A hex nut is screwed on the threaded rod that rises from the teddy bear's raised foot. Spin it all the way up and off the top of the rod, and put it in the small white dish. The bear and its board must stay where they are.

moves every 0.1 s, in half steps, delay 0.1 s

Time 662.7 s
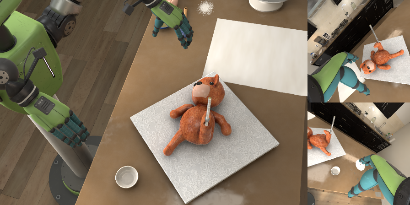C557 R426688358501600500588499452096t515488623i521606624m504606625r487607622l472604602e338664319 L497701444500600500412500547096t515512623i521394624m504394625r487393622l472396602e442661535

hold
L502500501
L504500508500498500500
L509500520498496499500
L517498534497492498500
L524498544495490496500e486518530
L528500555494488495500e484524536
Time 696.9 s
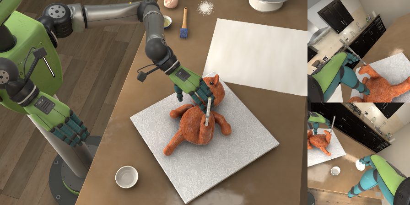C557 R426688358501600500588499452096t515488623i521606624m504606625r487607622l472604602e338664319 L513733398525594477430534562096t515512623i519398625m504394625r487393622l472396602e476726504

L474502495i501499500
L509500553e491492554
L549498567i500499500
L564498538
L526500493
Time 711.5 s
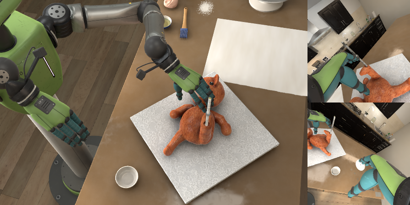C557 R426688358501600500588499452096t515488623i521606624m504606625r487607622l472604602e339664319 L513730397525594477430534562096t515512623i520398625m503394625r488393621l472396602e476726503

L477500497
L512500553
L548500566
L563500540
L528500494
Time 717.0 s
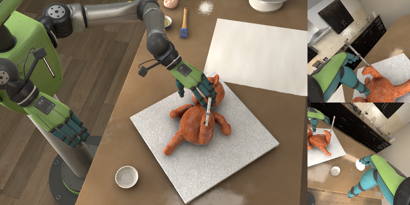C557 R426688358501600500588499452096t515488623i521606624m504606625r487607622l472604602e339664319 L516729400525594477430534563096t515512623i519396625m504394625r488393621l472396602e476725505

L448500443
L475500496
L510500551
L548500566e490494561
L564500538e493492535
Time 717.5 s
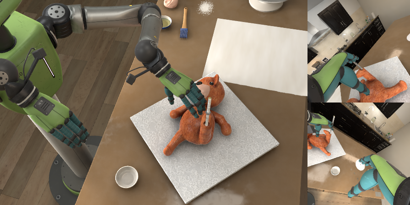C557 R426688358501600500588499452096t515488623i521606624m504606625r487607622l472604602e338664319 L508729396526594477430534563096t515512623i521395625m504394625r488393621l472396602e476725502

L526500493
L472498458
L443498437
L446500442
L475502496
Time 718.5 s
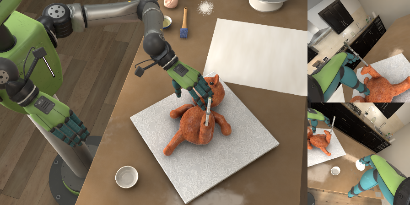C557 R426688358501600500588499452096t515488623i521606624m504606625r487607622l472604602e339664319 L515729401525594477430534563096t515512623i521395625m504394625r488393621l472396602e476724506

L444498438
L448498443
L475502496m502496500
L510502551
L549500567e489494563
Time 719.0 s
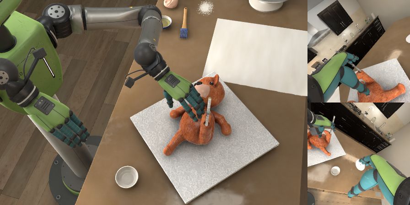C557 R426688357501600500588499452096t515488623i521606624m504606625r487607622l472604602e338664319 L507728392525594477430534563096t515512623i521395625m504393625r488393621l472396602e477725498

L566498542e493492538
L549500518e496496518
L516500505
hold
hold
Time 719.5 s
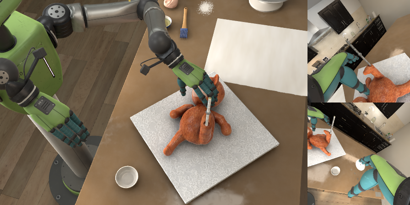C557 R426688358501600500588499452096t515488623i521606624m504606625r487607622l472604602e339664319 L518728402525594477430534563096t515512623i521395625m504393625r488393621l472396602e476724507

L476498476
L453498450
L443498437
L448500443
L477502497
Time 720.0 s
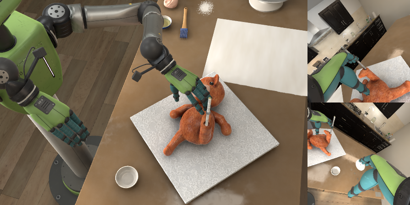C557 R426688358501600500588499452096t515488623i521606624m504606625r487607622l472604602e339664319 L510728394526594477430534562096t515512623i521396625m503396626r487393621l472396602e477725500

L512502556r500499500
L551500568e488494564
L566498539
L525500491
L472500458
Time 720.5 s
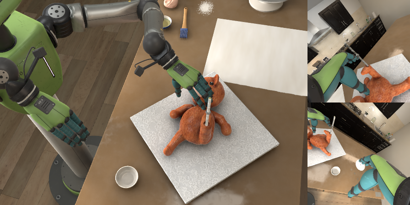C557 R426688358501600500588499452096t515488623i521606624m504606625r487607622l472604602e339664319 L515728401525594477430534563096t515512623i521395625m504393625r487393622l472396602e476724506

L444500438
L449500442
L475500496
L511502554
L549500567e489494563
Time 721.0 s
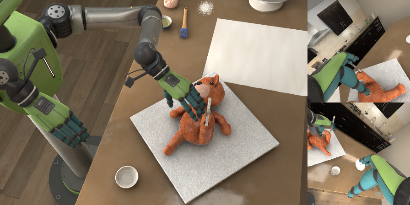C557 R426688357501600500588499452096t515488623i521606624m504606625r487607622l472604602e339664319 L506728392525594477430534563096t515512623i521395625m504393626r487393622l472396602e477725498

L566500539
L526500493
L472500458
L444498438
L446500439
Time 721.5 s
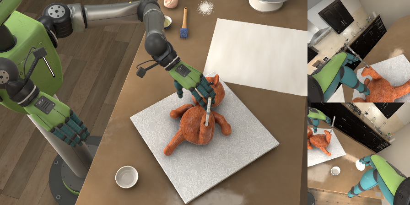C557 R426688358501600500588499452096t515488623i521606624m504606625r487607622l472604602e339664319 L513728398525594477430534562096t515512623i519398625m504393625r487393622l472396602e476724503

L475502496
L511502554e492496555
L549500567e489494563
L566498539
L525500491
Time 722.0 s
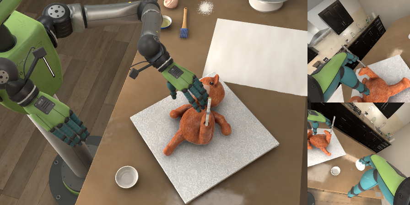C557 R426688358501600500588499452096t515488623i521606624m504606625r487607622l472604602e339664319 L511728400526594477430534563096t515512623i521395625m504393625r487393622l472396602e476724505

L472498458
L444498438
L448500443
L475502496
L510502551e491496554
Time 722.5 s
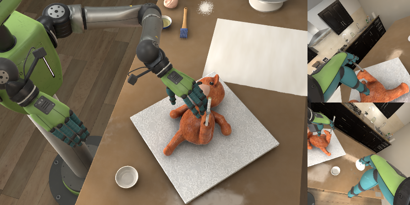C557 R426688357501600500588499452096t515488623i521606624m504606625r487607622l472604602e339664319 L506727391525594477430534563096t515512623i521395625m504394626r487394622l472396602e477725498

L548500566
L564498538
L526500493
L472500458
L444500438
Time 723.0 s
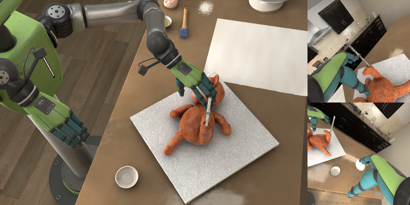C557 R426688358501600500588499452096t515488623i521606624m504606625r487607622l472604602e339664319 L516727400525594477430534563096t515512623i520396625m504393625r487393622l472396602e476724505

L448500441
L475500496
L511500554e492494555
L549500567
L564500538
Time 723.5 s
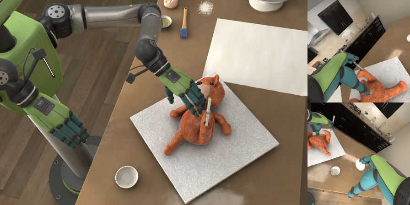C557 R426688358501600500588499452096t515488623i521606624m504606625r487607622l472604602e339664319 L508727396526594477430534563096t515512623i521395625m504393625r487393622l472396602e477724502

L526500493
L472500458
L444500438
L446500442
L474500495
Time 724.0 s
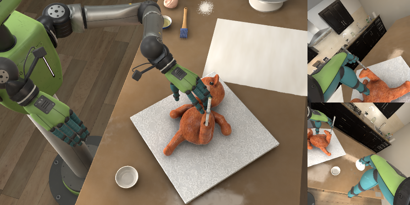C557 R426688358501600500588499452096t515488623i521606624m504606625r487607622l472604602e339664319 L509727393525594477429534562096t515512623i521395625m504395626r486396622l472396602e477725497

L512500553e491494554
L550500565
L564500538
L523500493
L472498458
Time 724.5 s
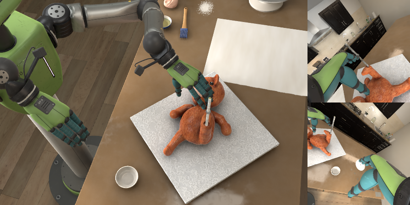C557 R426688358501600500588499452096t515488623i521606624m504606625r487607622l472604602e339664319 L515727401525594477430534563096t515512623i521395625m504393625r487393622l472396602e476724506

L444498438
L448502441
L474502495
L511500554e492494555
L548498566
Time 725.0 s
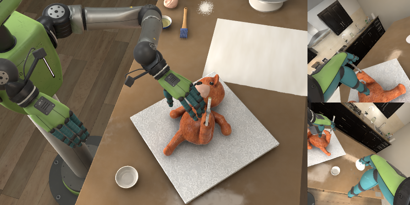C557 R426688357501600500588499452096t515488623i521606624m504606625r487607622l472604602e339664319 L507727392525594477430534563096t515512623i521395625m504393626r487393622l472396602e477725498

L566500539
L526502493
L472500458
L444498438
L448498443
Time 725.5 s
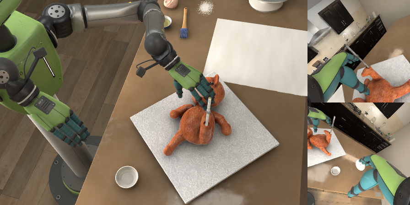C557 R426688358501600500588499452096t515488623i521606624m504606625r487607622l472604602e339664319 L513727397525594477430534563096t515512623i520398625m504394626r487393622l472396602e477724502

L475500496
L512500553e492496555
L549500567e489494563
L565500541
L526500493
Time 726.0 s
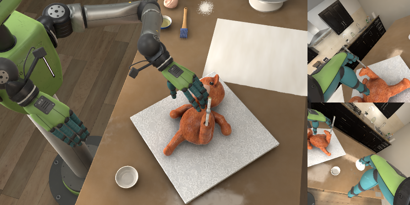C557 R426688358501600500588499452096t515488623i521606624m504606625r487607622l472604602e339664319 L511726400526594477430534563096t515512623i521395625m504393625r487393622l472396602e476724505

L471500456
L446500437
L449500442
L475500496
L509500553e491496554
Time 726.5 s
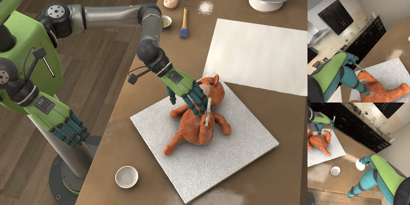C557 R426688358501600500588499452096t515488623i521606624m504606625r487607622l472604602e339664319 L507726391525594477430534562096t515512623i521395625m504394626r486396622l472396602e478724497

L549500567e489494563
L564500538
L526500493
L474500459
L444500438
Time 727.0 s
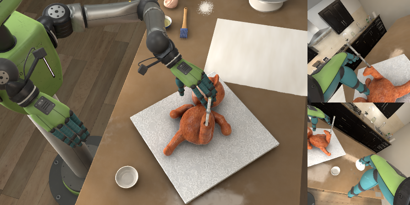C557 R426688358501600500588499452096t515488623i521606624m504606625r487607622l472604602e339664319 L516726400525594477430534563096t515512623i519396625m504393625r487393622l472396602e476724505

L446500439
L472500493
R500500500 L511500554r501498499e492496555
L549500567e489494563
L569500542
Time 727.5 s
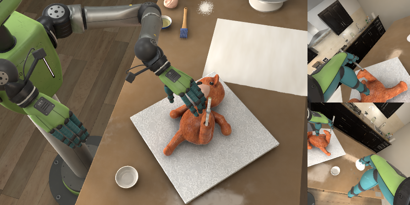C557 R426688358501600500588499452096t515488623i521606624m504606625r487607622l472604602e339665319 L508726396526594477430534563096t515512623i521395625m504393626r487393622l472396602e477724502

L548500517
L517500508
hold
hold
L478500473
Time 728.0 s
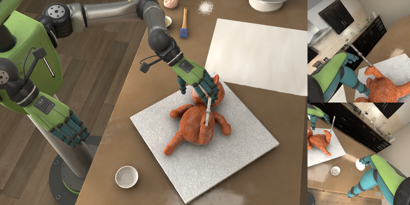C557 R426688358501600500588499452096t515488623i521606624m504606625r487607622l472604602e339664319 L517726402525594477430534563096t515512623i521395625m504393625r487393621l472396602e476724507

L454498448
L442498434
L449500445
L477500497
L512500553e492494555
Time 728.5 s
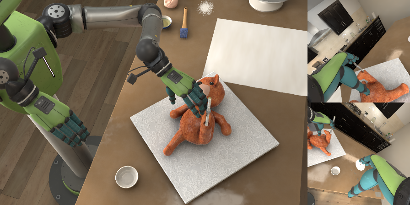C557 R426688358501600500588499452096t515488623i521606624m504606625r487607622l472604602e339664319 L507726391525594477430534562096t515512623i521395625m504394626r487395622l472396602e478724496

L549498567
L565500541
L526500493
L475500457
L444500438
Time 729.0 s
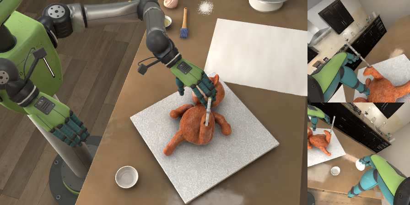C557 R426688358501600500588499452096t515488623i521606624m504606625r487607622l472604602e339665319 L516726400525594477430534563096t515512623i519396625m504393625r487393621l472396602e476723505

L448500441
L475500496
L509500553
L549500567e489494563
L566500539
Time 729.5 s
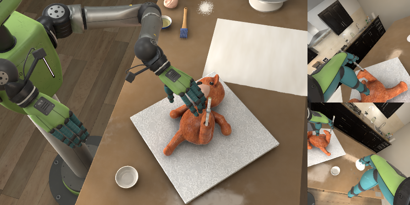C557 R426688358501600500588499452096t515488623i521606624m504606625r487607622l472604602e339665319 L508726396526594477430534563096t515512623i521395625m504393625r487393621l472396602e477724501

L528500494
L474500456
L444500438
L446500439
L474500495
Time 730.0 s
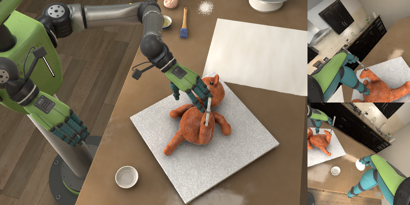C557 R426688358501600500588499452096t515488623i521606624m504606625r487607622l472604602e339664319 L510726394525594477429534562096t515512623i521396625m502398626r487393621l472396602e477724499

L509500553
L549500567e489496563
L564500538
L525500491
L472500458
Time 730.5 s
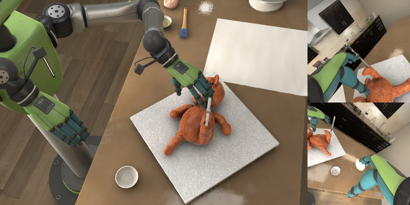C557 R426688358501600500588499452096t515488623i521606624m504606625r487607622l472604602e339665319 L516726401525594477430534563096t515512623i521395625m504393625r487393621l472396602e476723505

L444500438
L446500439
L474500495
L511500554e492496555
L549498567e489494563
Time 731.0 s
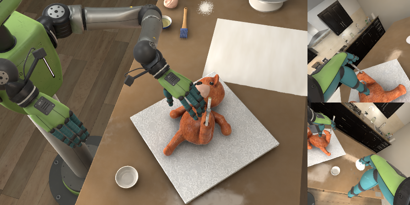C557 R425688357501600500588499452096t515488623i521606624m504606625r487607622l472604602e339665319 L507726392525594477430534563096t515512623i521395625m504393626r487394621l472396602e478724497

L563500537
L525502491
L472500458
L444498438
L446500439
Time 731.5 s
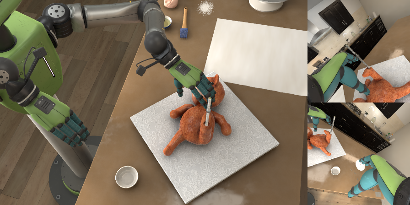C557 R426688358501600500588499452096t515488623i521606624m504606625r487607622l472604602e339665319 L513725398525594477430534562096t515512623i519398625m504393625r487393621l472396602e477723502

L475502496
L509500553
L549498567e489494563
L564500538
L525500491
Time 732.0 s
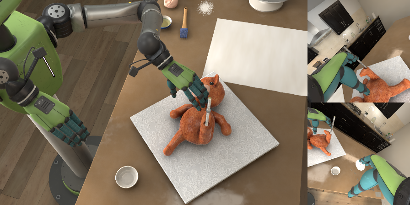C557 R426688358501600500588499452096t515488623i521606624m504606625r487607622l472604602e339665319 L511725400526594477430534563096t515512623i521395625m504393626r487393621l472396602e476723504

L475500457
L444500438
L446500439
L472500493
L509498553
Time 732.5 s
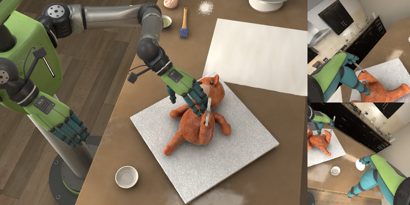C557 R426688358501600500588499452096t515488623i521606624m504606625r487607622l472604602e339665319 L508725391525594477430534562096t515512623i521395625m504394626r487395622l472396602e478724496

L549498567e490494561
L564500538
L525500491
L472500458
L444500438
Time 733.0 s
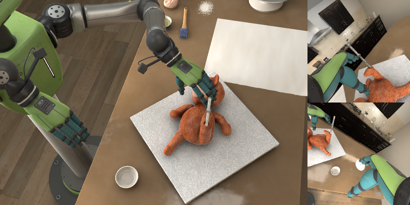C557 R426688358501600500588499452096t515488623i521606624m504606625r487607622l472604602e339665319 L516725400525594477430534563096t515512623i519396625m504393625r487393621l472396602e476723504

L446502439
L475502493
L510498551
L549498567e489494563
L563500540
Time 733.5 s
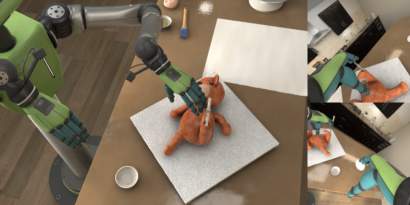C557 R426688358501600500588499452096t515488623i521606624m504606625r487607622l472604602e339665319 L508725396526594477430534562096t515512623i521395625m504393626r487393621l472396602e477724501

L523500493
L471500456
L444500435
L448500441
L475500496
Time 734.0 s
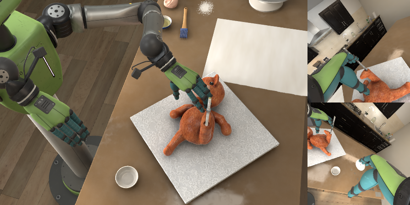C557 R426688358501600500588499452096t515488623i521606624m504606625r487607622l472604602e339665319 L510725394525594477429534562096t515512623i521396625m502398626r487393621l472396602e477723499

L509500553
L549500567e489496563
L564500538
L526500493
L472500458
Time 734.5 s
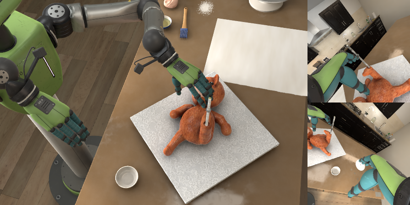C557 R426688358501600500588499452096t515488623i521606624m504606625r487607622l472604602e339665319 L515725401525594477430534563096t515512623i521395625m504393625r487393621l472396602e476723505

L443500437
L444500438i503494498
L473502492i501498499
L512500553
L549498567i500498499e490496561
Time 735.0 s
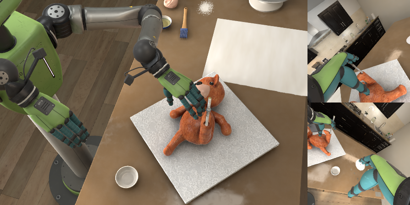C557 R425688357501600500588499452096t515488623i521606624m504606625r487607622l472604602e339665319 L507725392525594477430534563096t515512623i521396625m504394626r487394621l472396602e478724497

L563500537e494492533
L526500493
L472500458
L444498438
L447498445i501494498
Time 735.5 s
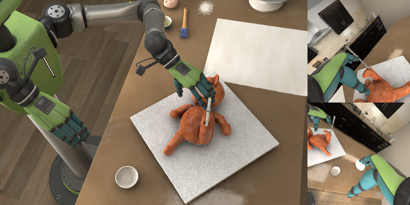C557 R426688358501600500588499452096t515488623i521606624m504606625r487607622l472604602e339665319 L513725397525594477430534563096t515512623i520400626m503394626r487393621l472396602e477723502

L472502493m503495499
L510502551i500496499r501498500
L550500565
L569498545
L549500518
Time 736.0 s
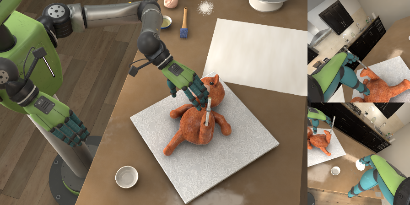C557 R426688358501600500588499452096t515488623i521606624m504606625r487607622l472604602e339665319 L511724400526594477430534563096t515512623i521395624m504394625r488393622l472396602e476724504

Le499494507
hold
hold
L477500474
L454502448
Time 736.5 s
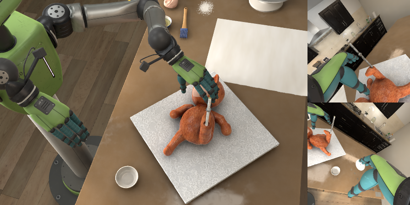C557 R426688358501600500588499452096t515488623i521606624m504606625r487607622l472604602e339665319 L518724402525594477430534563096t515512623i521394624m504394625r488393622l472396602e476723506

L441502436
L448500443i503496499
L475500496i501499500
L512500553e492496555
L549498567
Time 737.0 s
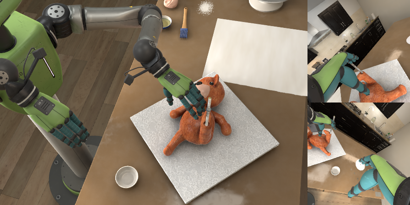C557 R425688357501600500588499452096t515488623i521606624m504606625r487607622l472604602e339665319 L506725392526594477430534563096t515512623i522394624m504394625r488393622l472396602e478724497

L565498541
L526500493
L474500456
L444500435
L448500443i502496499
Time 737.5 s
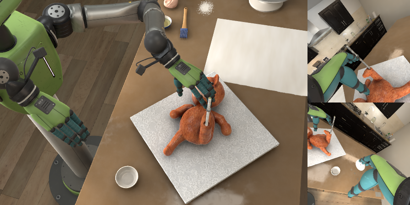C557 R426688358501600500588499452096t515488623i521606624m504606625r487607622l472604602e339665319 L513724397525594477430534563096t515512623i520398625m504394625r488393622l472396602e477723501

L475502496i500499500m502495500
Re495494503 L509500553m500499500e492496555
L549498567e489494563
L564498538
L526502493
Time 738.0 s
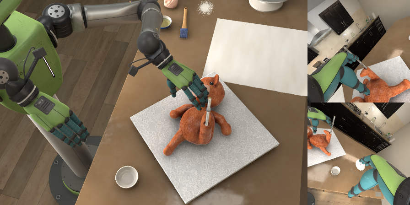C557 R425688358501600500588499452096t515488623i521606624m504606625r487607622l472604602e338664319 L511724400526594477430534562096t515512623i521394624m504393625r488393622l472396602e476723504

L472500458
L444498438
L446498442i502496499
L475502496i500499500m502495500
L510500551m501499500
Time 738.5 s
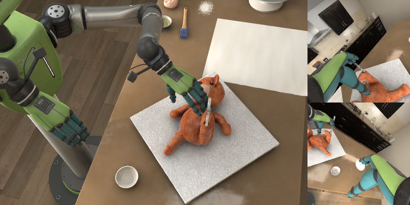C557 R426688358501600500588499452096t515488623i521606624m504606625r487607622l472604602e338664319 L507724391525594477430534562096t515512623i521394624m503394625r487395622l472396602e478723496

L549500567e489496563
L564500538
L526500493
L474498459
L444498438
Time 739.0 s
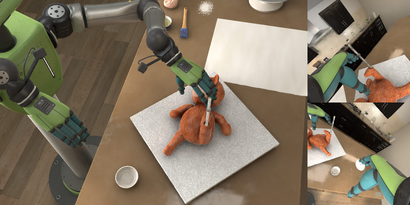C557 R426688358501600500588499452096t515488623i521606624m504606625r487607622l472604602e338664319 L516724400525594477430534563096t515512623i519396625m504393625r488393622l472396602e476723504

L448498443i502496499
L475502496m502495499
L510502551m500499500e491496554
L548500566
L563498540
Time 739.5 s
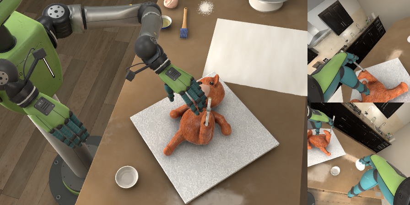C557 R426688357501600500588499452096t515488623i521606624m504606625r487607622l472604602e338664319 L508724396526594477430534563096t515512623i521394624m504393625r488393622l472396602e477723501

L526500493
L475500457
L446500437i502499500
L441502436
L472502493
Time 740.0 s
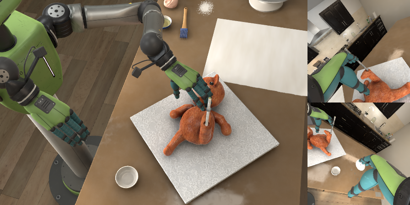C557 R426688358501600500588499452096t515488623i521606624m504606625r487607622l472604602e338664319 L510724395526594477429534562096t515512623i520395625m502398626r487393622l472396602e477723499

L509500553
L549500564e490496561
L564500538
L526500493
L472498458
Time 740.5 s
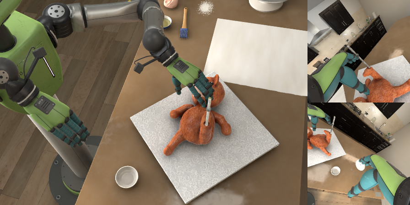C557 R426688358501600500588499452096t515488623i521606624m504606625r487607622l472604602e338664319 L515724401525594477430534563096t515512623i521394624m504394626r488393622l472396602e476723505

L444498438
L448498443i502496499
L475502496i500499500
L510502551
L548500566e490496561
